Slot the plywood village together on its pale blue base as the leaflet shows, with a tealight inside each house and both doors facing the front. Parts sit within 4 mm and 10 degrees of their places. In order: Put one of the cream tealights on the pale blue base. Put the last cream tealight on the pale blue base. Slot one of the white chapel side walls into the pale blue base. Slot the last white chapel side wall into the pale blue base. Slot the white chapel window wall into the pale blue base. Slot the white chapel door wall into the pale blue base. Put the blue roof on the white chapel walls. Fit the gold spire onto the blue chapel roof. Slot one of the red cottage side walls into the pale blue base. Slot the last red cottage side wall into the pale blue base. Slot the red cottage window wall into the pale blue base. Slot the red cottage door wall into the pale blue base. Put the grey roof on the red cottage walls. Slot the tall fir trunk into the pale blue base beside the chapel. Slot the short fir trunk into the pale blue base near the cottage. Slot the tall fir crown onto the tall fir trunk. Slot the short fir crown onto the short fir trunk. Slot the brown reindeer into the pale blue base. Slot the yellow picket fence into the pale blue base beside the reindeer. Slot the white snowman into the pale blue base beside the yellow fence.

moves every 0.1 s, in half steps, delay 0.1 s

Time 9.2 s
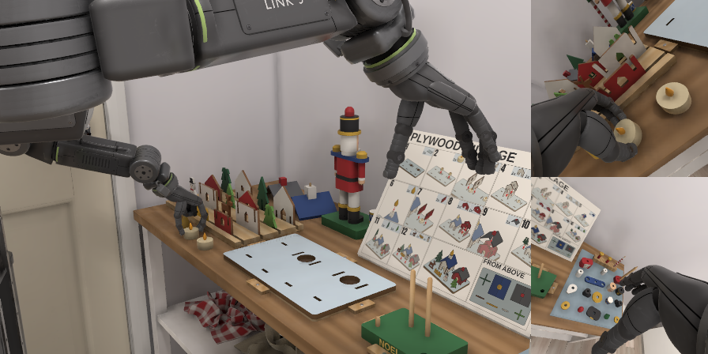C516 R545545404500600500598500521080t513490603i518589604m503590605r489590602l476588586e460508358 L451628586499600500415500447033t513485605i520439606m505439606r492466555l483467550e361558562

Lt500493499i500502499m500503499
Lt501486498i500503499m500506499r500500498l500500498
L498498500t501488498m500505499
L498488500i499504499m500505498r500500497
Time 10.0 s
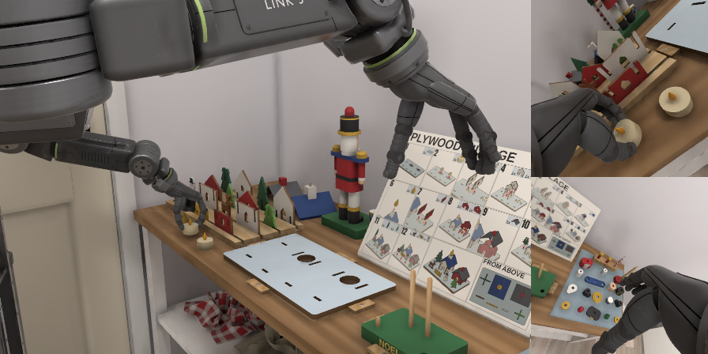C516 R545545404500600500598500521080t513490603i518589604m503590605r489590602l476588586e460508358 L451623586499600500415500447031t513484604i520440605m505440605r492466551l482467546e360557563

Lr500500498
Lr500500498l500500498
Lt501487498m500507499r500500498l500500498
Lm499507498r500499498
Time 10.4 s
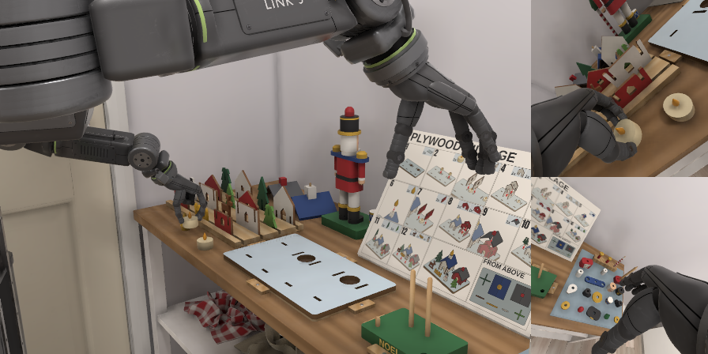C516 R545545404500600500598500521080t513490603i518589604m503590605r489590602l476588586e460508358 L451621586499600500415500447031t513484604i520441605m506440605r492466549l483466544e360556564

Ll500499499
L498484500t501486497
L498458502r499499499e491478518
L498436500i499506499m500507498
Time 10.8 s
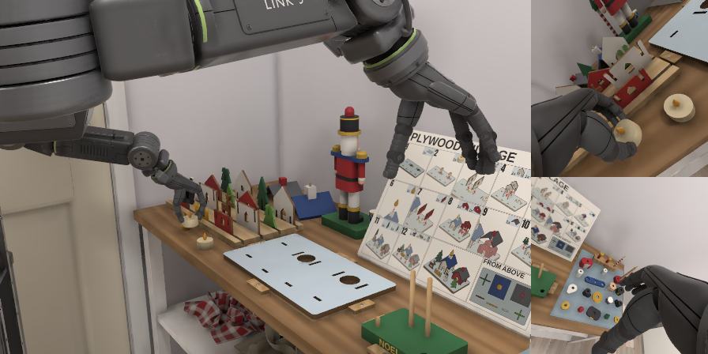C516 R545545404500600500598500521080t513490603i518589604m503590605r489590602l476588586e460508358 L451620586499600500415499447031t513484605i520441605m505440605r492465548l482465543e359555564

L498428500l500499500
L498442500t501485496i499507498m500508497r500499499
L498464500
hold
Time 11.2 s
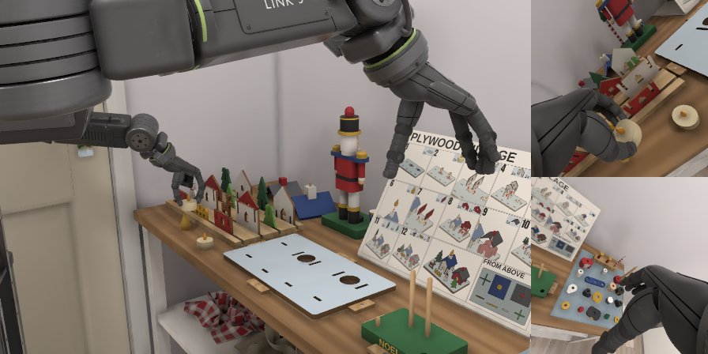C516 R545545404500600500598500521080t513490603i518589604m503590605r489590602l476588586e460508358 L451609586499600500415500447030t513484604i520441605m505440605r491464547l482465543e357550568

hold
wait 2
L496500499498498500500
L482506489488494504500e490500489
L457514470471488508500e479502467
